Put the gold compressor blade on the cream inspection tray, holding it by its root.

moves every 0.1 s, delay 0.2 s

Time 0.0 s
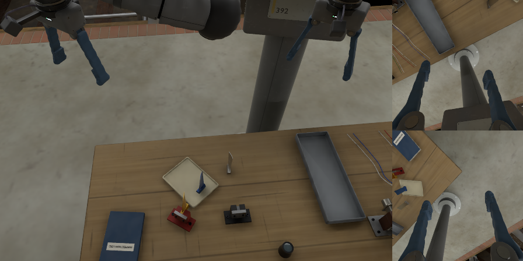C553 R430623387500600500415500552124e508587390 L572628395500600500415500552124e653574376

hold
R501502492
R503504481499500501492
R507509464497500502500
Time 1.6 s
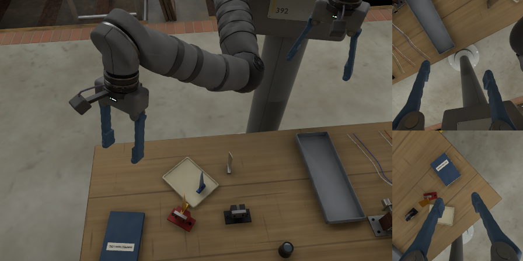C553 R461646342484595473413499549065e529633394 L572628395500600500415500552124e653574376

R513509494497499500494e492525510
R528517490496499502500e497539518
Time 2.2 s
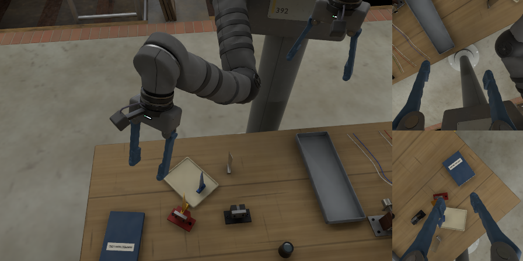C553 R473653337481593467413499549059e528647400 L572628395500600500415500552124e653574376

R551549501
R540551505
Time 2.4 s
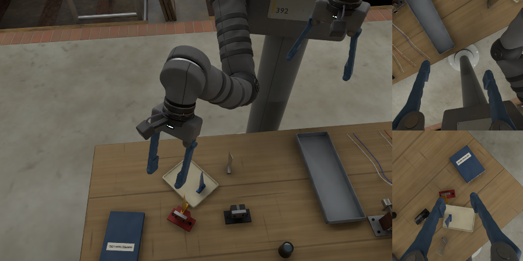C553 R482660336480591465413499549059e529657406 L572628395500600500414500552124e653574376

R527548507
R514540506
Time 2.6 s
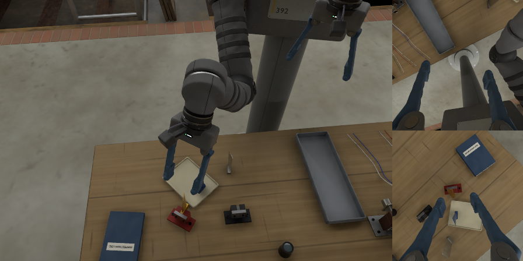C553 R492670336480591465413499549059e529667415 L572628395500600500415500552124e653574376

R505528503
R501516501
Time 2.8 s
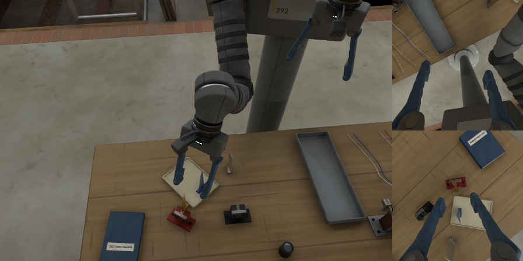C553 R495677337480591465413500548059e529672420 L572628395500600500415500552124e653574376

hold
hold
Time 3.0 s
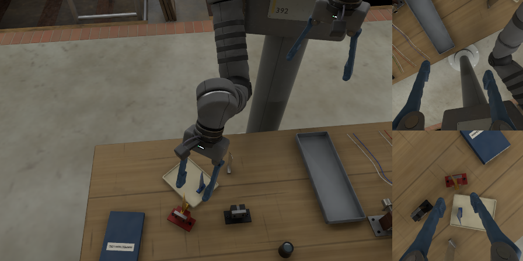C553 R496680338480592465412500548059e528674422 L572628395500600500415500552124e653574376

hold
hold
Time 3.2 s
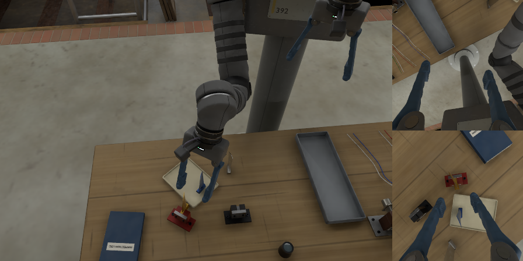C553 R496681338481592465412500548059e528674422 L572628395500600500415500552124e653574376

R497506496500500500479
R494511491500501500463
R491515486
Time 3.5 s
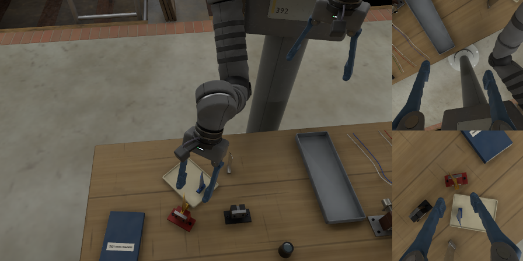C553 R496681338481592465412500548059e528674422 L572628395500600500415500552124e653574376

R490514484
R491511486e491499497
